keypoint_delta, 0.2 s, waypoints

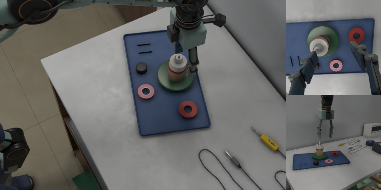R 148 974 660, 7 100 2, 36 0 -93, 74. Camera 1143, 3 87 49, 100 -3 0

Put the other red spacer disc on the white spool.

R515532463491500502495501494
